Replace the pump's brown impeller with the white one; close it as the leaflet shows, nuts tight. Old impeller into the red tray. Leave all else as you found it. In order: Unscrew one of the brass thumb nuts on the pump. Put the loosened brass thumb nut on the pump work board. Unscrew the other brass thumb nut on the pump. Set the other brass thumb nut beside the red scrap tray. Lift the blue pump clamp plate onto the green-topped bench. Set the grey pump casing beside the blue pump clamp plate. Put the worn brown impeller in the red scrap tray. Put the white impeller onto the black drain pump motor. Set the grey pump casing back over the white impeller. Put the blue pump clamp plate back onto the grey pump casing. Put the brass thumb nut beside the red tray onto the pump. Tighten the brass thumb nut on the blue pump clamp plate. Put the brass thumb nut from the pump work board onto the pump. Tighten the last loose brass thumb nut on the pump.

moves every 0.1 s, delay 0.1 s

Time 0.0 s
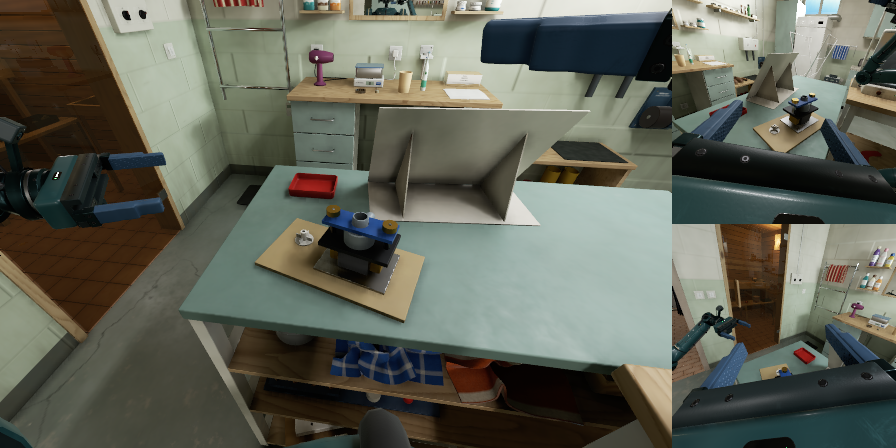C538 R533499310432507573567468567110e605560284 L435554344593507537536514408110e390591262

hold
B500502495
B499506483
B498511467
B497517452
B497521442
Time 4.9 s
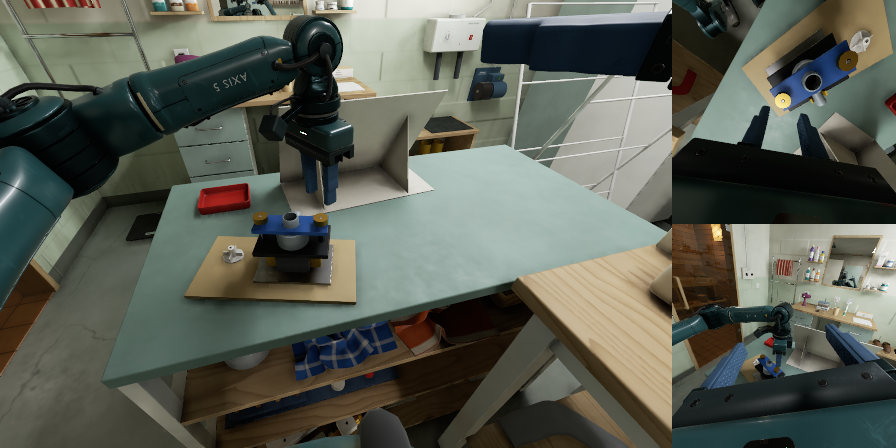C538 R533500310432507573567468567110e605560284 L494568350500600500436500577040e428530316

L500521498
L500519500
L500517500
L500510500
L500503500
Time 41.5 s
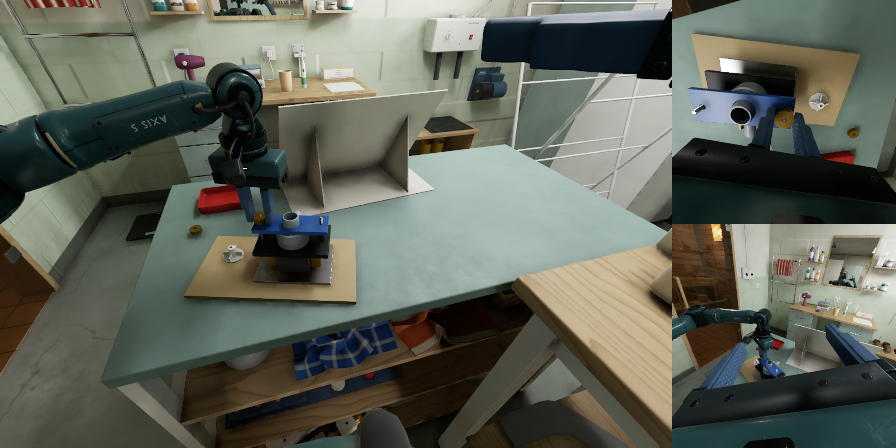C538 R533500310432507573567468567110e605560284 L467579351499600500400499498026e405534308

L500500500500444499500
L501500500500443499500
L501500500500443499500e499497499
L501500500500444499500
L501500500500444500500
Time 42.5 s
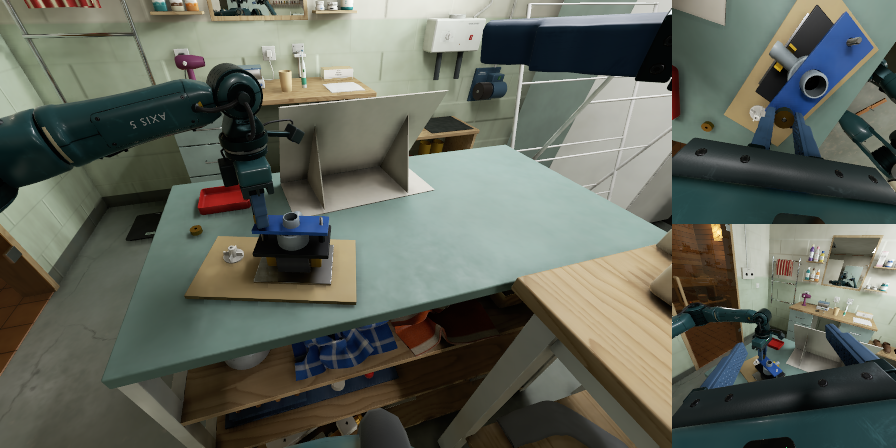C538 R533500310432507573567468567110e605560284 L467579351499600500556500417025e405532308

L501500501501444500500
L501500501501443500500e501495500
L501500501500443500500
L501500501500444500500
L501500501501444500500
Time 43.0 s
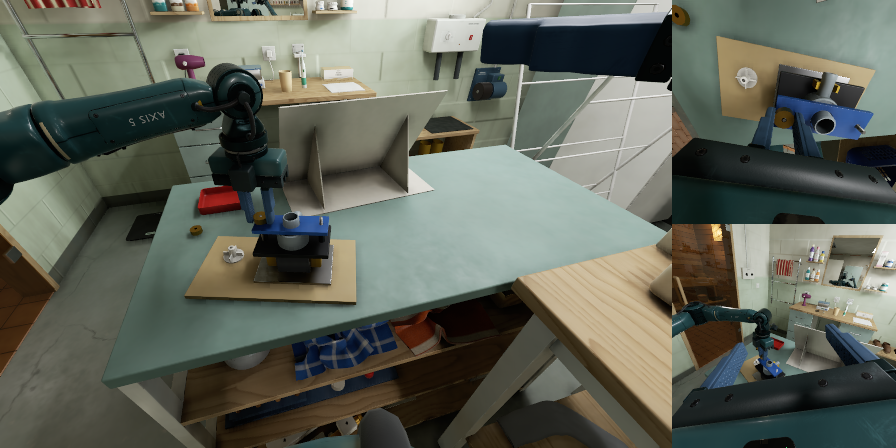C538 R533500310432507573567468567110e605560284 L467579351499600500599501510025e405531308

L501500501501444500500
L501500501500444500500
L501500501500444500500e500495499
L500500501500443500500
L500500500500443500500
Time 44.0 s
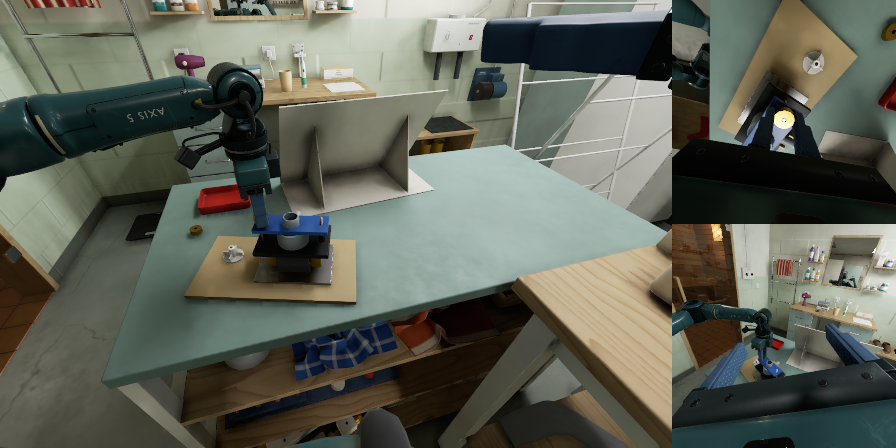C538 R533499310432507573567468567110e605560284 L467578351499600500468500595025e405528307

hold
L500500500500507500510
L500500500500517500509
L500500500500534500500
L500500500500550500500e500500500
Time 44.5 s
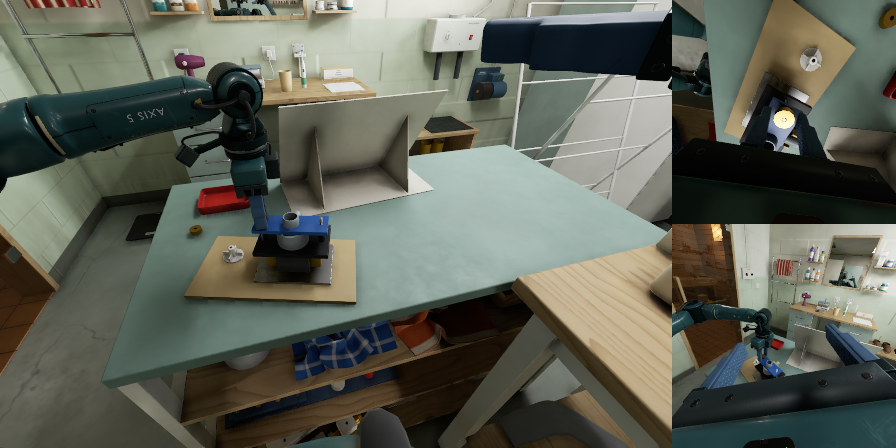C538 R533499310432507573567468567110e605560284 L467578351499600500495500600034e405529307

L500500500501557500500
L500500500501558500500
L500500500500559500500
L500500500500559500500
L500500500500558500500
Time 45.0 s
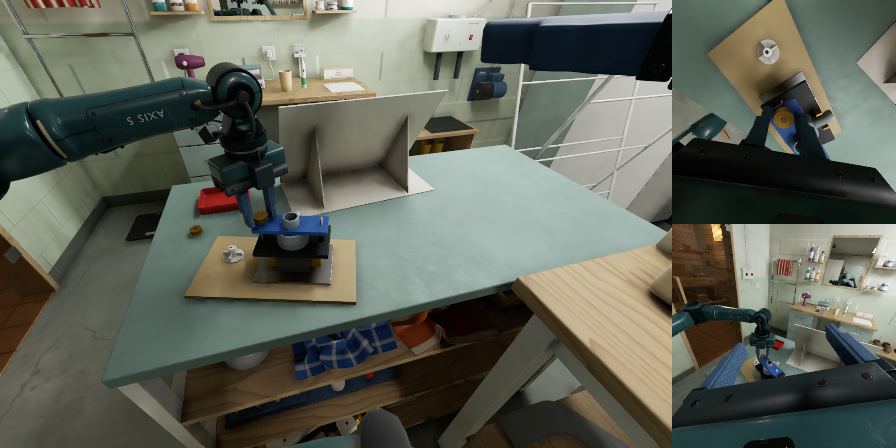C538 R533500310432507573567468567110e605560284 L467578351499600500587500550034e405531307

L500500500500559500500e500500500
L500500500500559500500
L500500500500558500500
L500500500500558501500
L500500501501559500500
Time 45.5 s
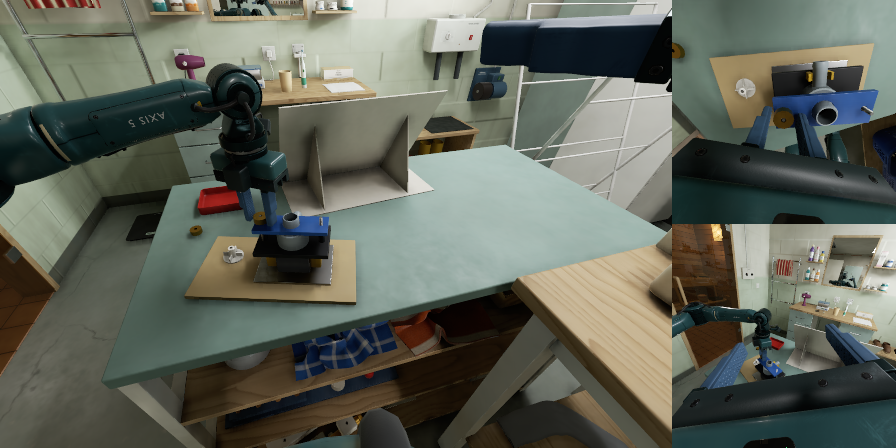C538 R533500310432507573567468567110e605560284 L467579351499600500582501443034e405532308

L500500500500558500500
L500500500500559500500e500500500
L500500500500559500500
L500500500500558500500
L500500500500558500500
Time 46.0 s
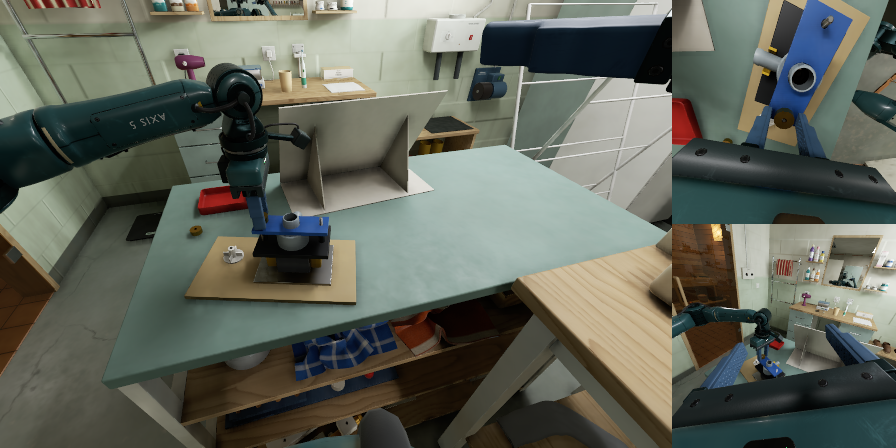C538 R533500310432507573567468567110e605561284 L467579351499600500485500401034e405533308

L500500500500557500500
L500500500500559501500
L500500500500559500500e499499499
L500500500500558500500
L499500500500555500500
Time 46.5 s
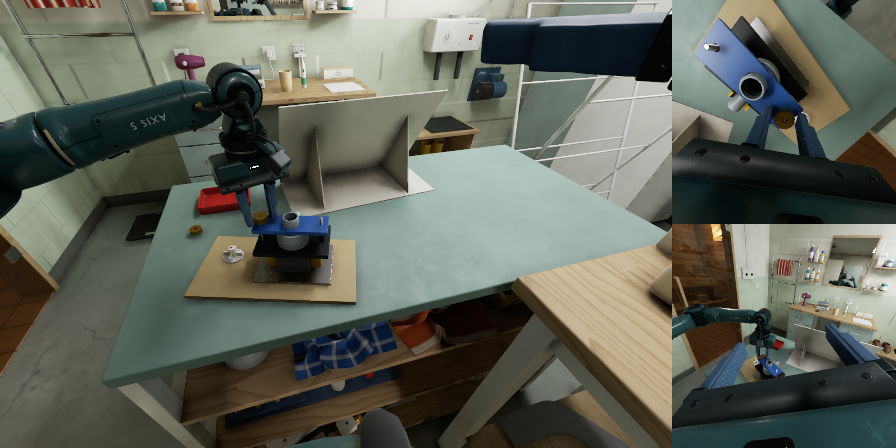C538 R533499310432507573567468567110e605560284 L467578351499600500405499469034e405533308

L500500500500534500500
hold
hold
L500500500500500500500
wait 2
L500500500500493500466
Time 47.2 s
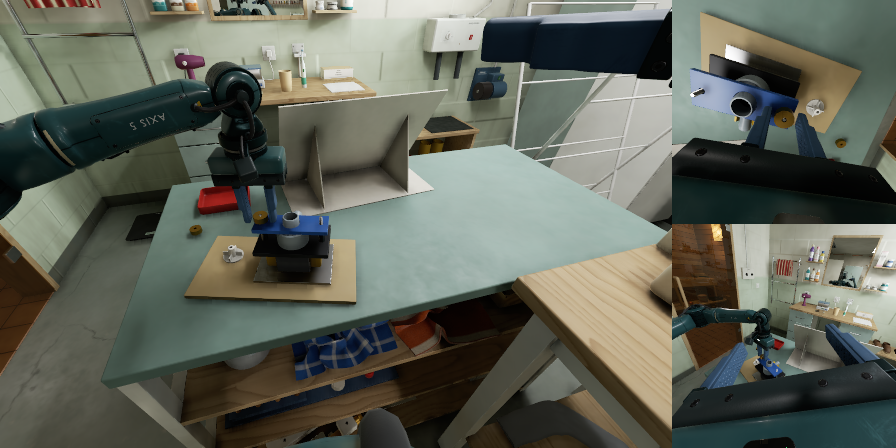C538 R533499310432507573567468567110e605560284 L467578351499600500400499499034e405534308

L500500500500484500500
L500500500500467500500
L500500500500450500500
L500500500500443500500
L501500500500442500500e501494500
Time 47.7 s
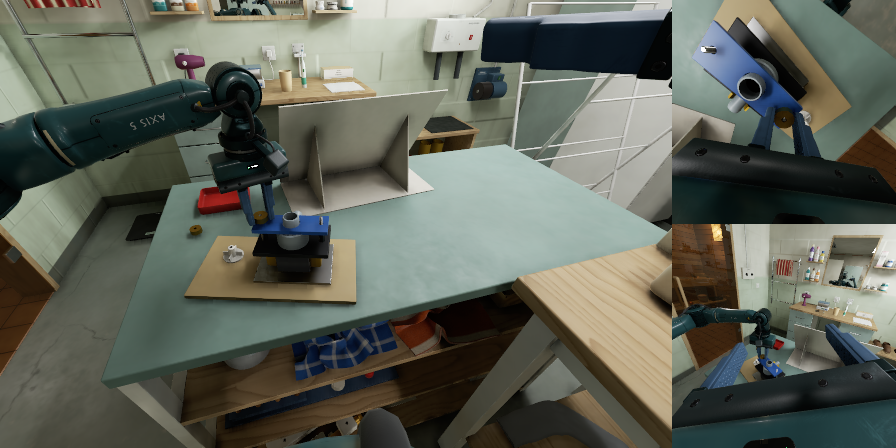C538 R533499310432507573567468567110e605560284 L467578351499600500425499434026e405534308

L501500500500441500500
L501500500500441500500
L501500500500441500500
L501500500500441499500
L501500500500441499500
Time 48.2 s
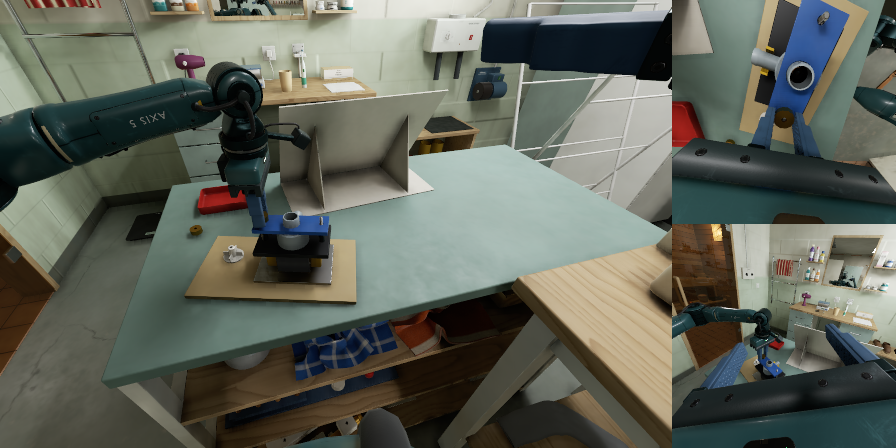C538 R533499310432507573567468567110e605560284 L467578351499600500527500404026e405532308

L501500500500442500500
L501500500500442500500
L501500501500441500500e501495500
L501500501500441500500
L501500501501441500500
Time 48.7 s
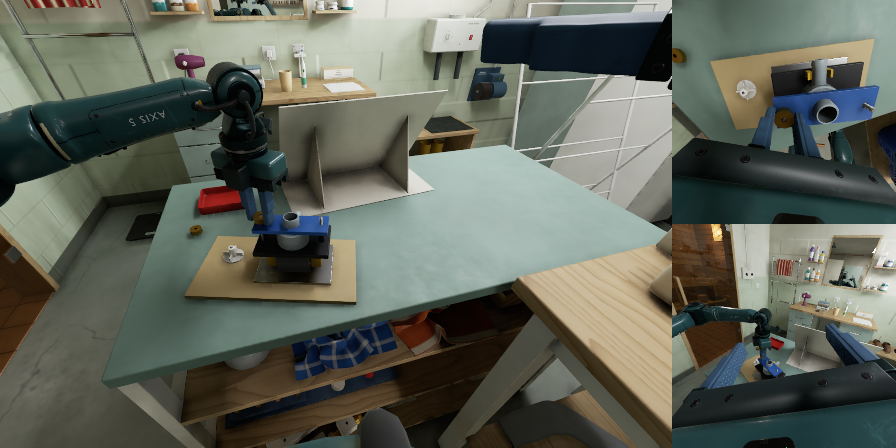C538 R533500310432507573567468567110e605560284 L467578351499600500598501481026e405531308

L501500501501442500500
L501500501500442500500
L500500501500441500500
L500500501500441500500e500494499
L500500500500442500500
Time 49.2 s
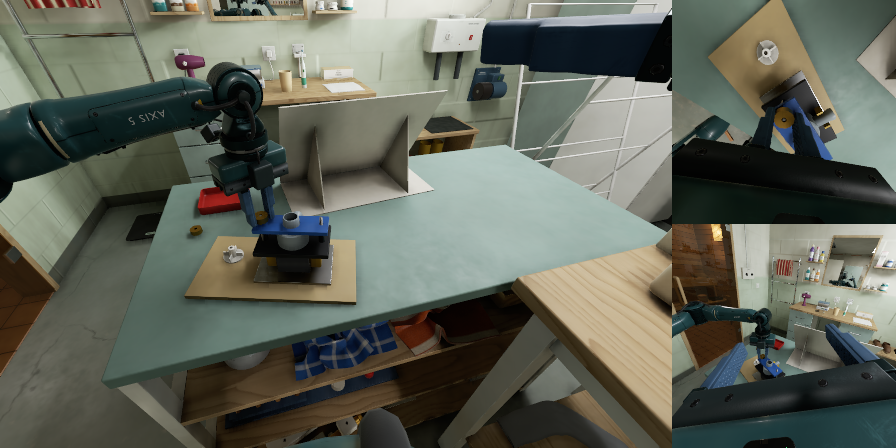C538 R533500310432507573567468567110e605560284 L467578351499600500560501580025e405529307

L500500500501442500500
L500500500500441500500
L500500500500445500500
L500500500500467500500
L500500500500489500500
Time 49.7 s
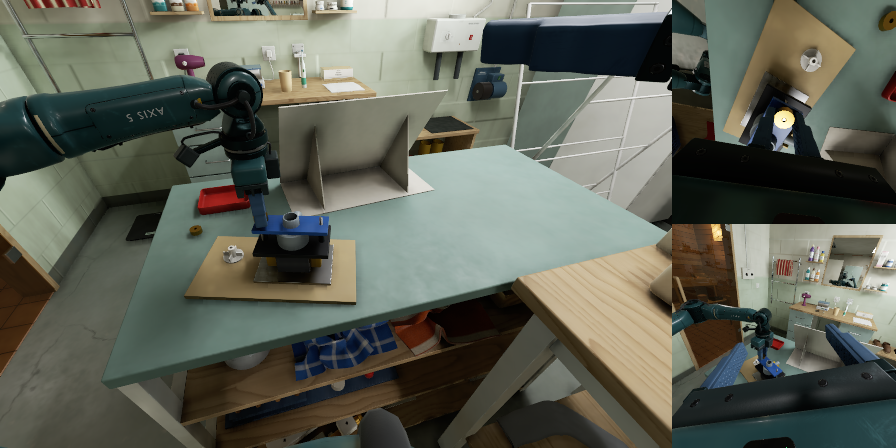C538 R533500310432507573567468567110e605560284 L467578351499600500470500595025e405528307

hold
hold
L500500500500506500510
L500500500500516500509
L500500500500534500500
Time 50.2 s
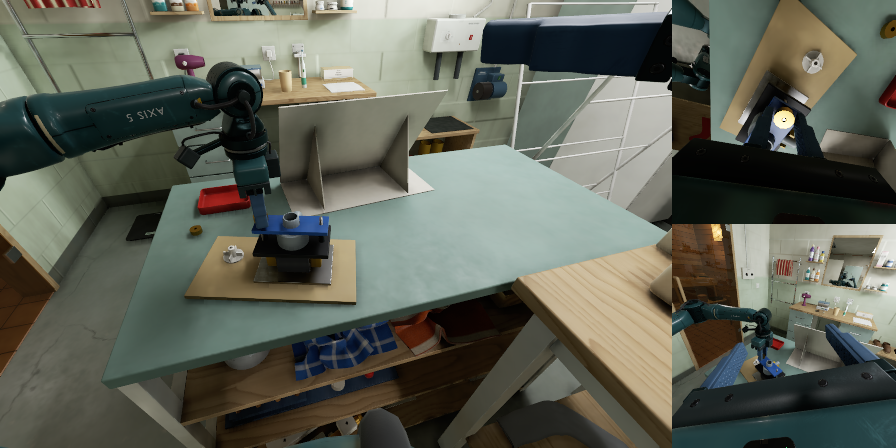C538 R533500310432507573567468567110e605560284 L467578351499600500479500598034e405529307

L500500500500550500500
L500500500500556500500e500500500
L500500500500559500500
L500500500500558500500
L500500500500559500500
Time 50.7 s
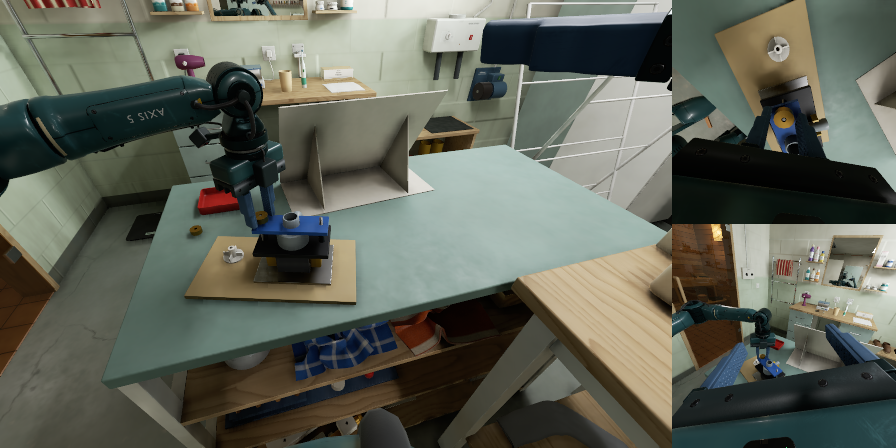C538 R533500310432507573567468567110e605560284 L467578351499600500573501568034e405530307

L500500500500559500500
L500500500500559500500
L500500500500559500500e500500500
L500500500500559500500
L500500500500559500500
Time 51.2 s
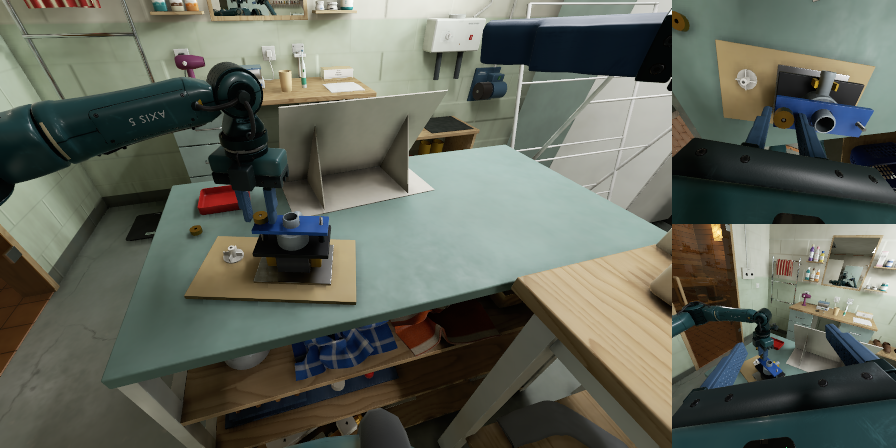C538 R533500310432507573567468567110e605560284 L467578351499600500593501464034e405531308

L500501500500559500500
L500500501500558500500
L500500500500559500500
L500500500500559500500e500500500
L500500500500558500500
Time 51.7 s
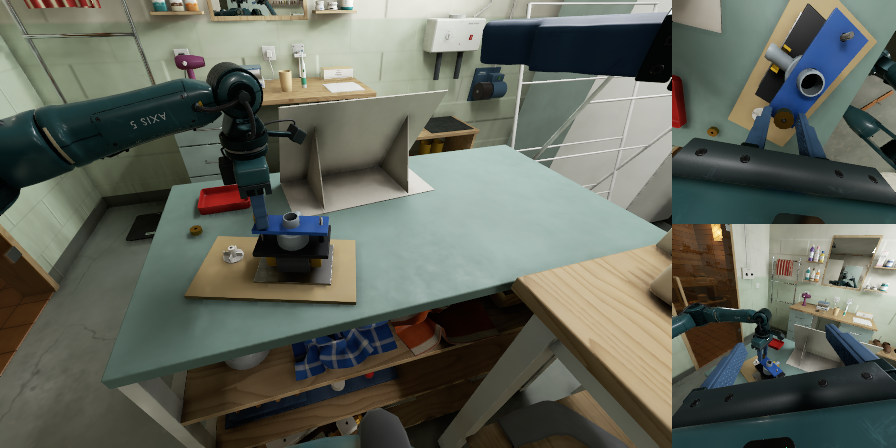C538 R533500310432507573567468567110e605560284 L467578351499600500508500400034e405533308

L500499500500558500500
L500500500500558500500
L500500500500559500500
L500500500500559500500
L500500500500558500500e500499500
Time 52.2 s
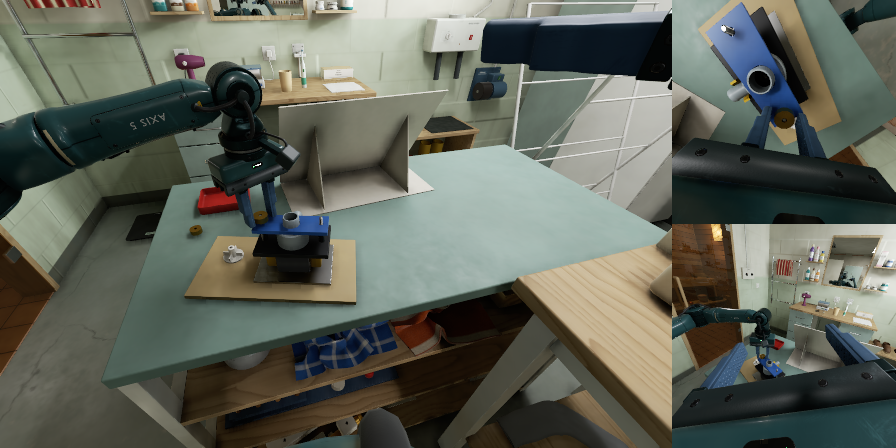C538 R533499310432507573567468567110e605560284 L467578351499600500414500449034e405534308

L500500500500554501500
L500500500500533501500
L500501500500512500500
hold
hold
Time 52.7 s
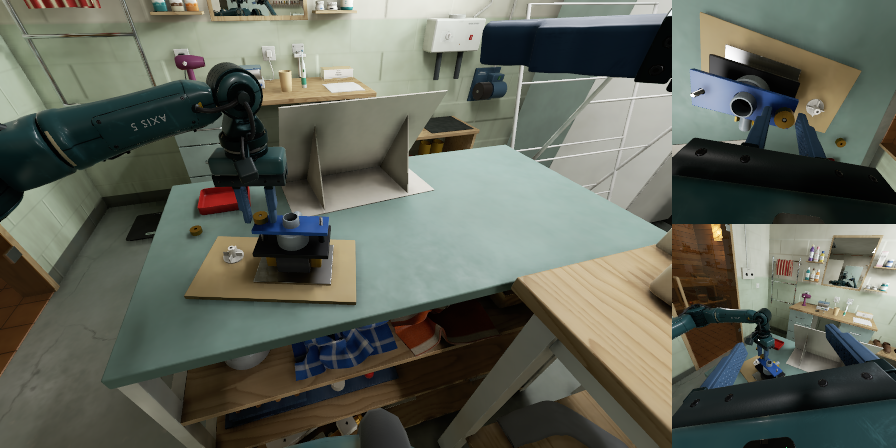C538 R533500310432507573567468567110e605560284 L467579351499600500400499500034e405534308

L500500500500493500466
L500500500500483500500
L500500500500466500500
L500499500500450500500
L500499500500443500500
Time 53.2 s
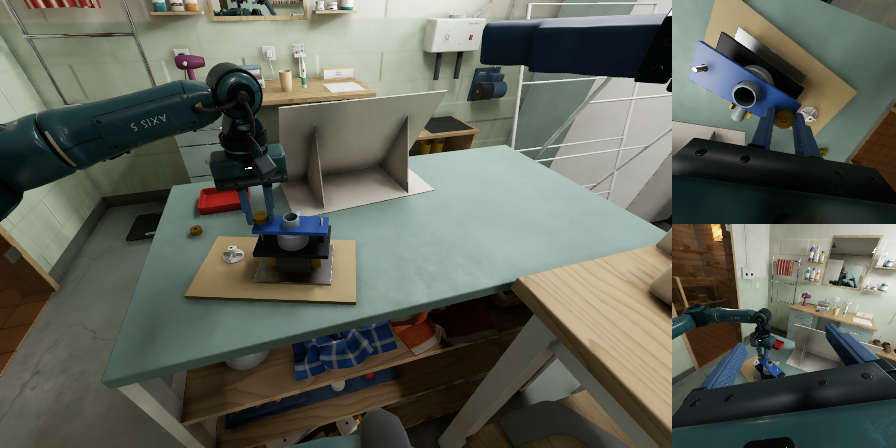C538 R533500310432507573567468567110e605560284 L467578351499600500412499453026e405534308

L501499500500441499500e499497499
L501499500500441499500
L501499500500442500500
L501499500500442500500
L501499500500442500500e498495498
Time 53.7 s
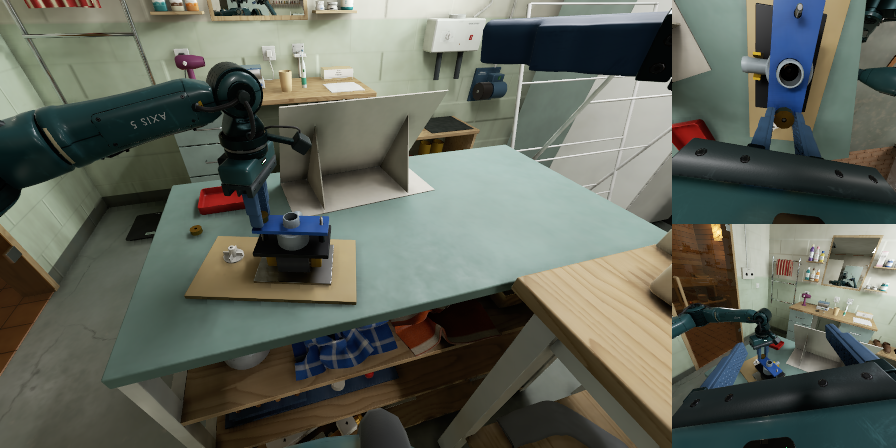C538 R533500310432507573567468567110e605560284 L467578351499600500505500400026e405533308

L501499500500442500500
L501499500501442500500
L501499500501442500500
L501499501500441500500
L501499501501442500500
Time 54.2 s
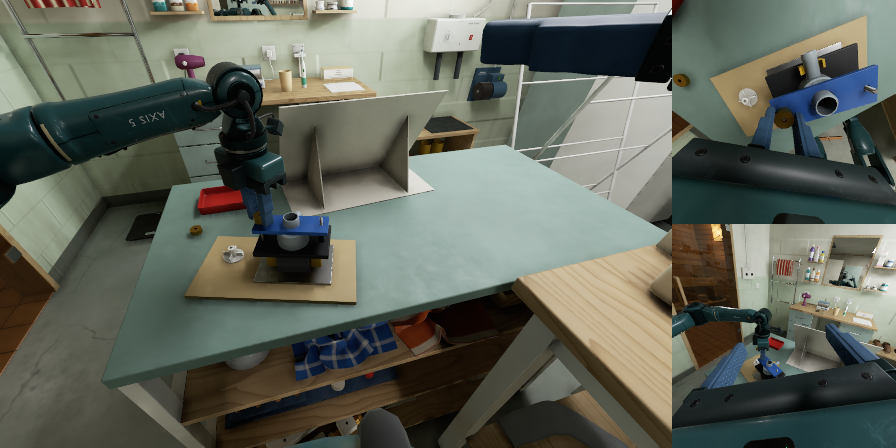C538 R533500310432507573567468567110e605560284 L467578351499600499592501460026e405532308

L501499501501442500500
L501499501500442500500e500495499
L500499501500442500500
L500499501500441500500
L500499500500441500500
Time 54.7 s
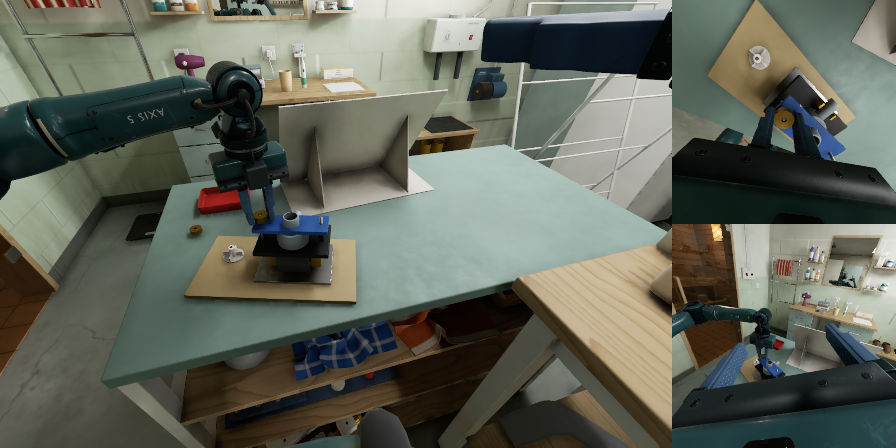C538 R533499310432507573567468567110e605560284 L467578351499600500577501564026e405530307

L500499500501441500500
L500499500500442500500
L500499500500442500500e500494499
L500499500500446500500
L500499500500466500500
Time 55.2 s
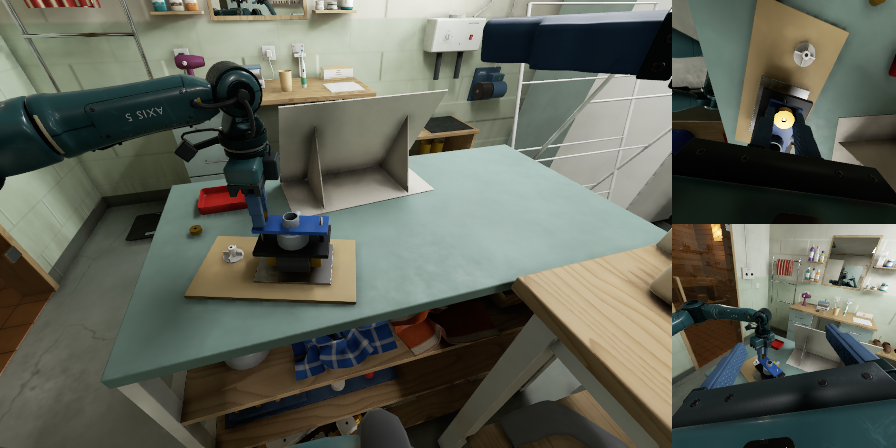C538 R533499310432507573567468567110e605560284 L467578351499600500479500598026e405528307

L500499500500488500500
hold
hold
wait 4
L500499500500506500510
L500499500500516500508
